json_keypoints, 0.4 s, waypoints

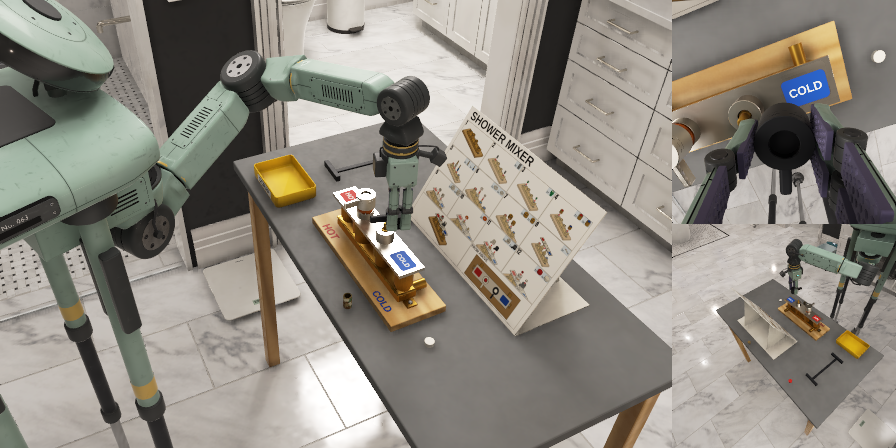R 603 -322 206, 0 -1 -100, -63 -78 1, 40. Base. Camera -196 -948 1022, 55 54 -64, 70 -71 0
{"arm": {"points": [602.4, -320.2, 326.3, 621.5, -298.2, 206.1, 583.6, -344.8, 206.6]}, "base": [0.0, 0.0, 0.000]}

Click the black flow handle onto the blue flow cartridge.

{"arm": {"points": [621.9, -281.3, 314.1, 631.3, -258.4, 193.9, 612.7, -305.7, 194.2]}, "base": [0.2, 0.0, 0.000]}
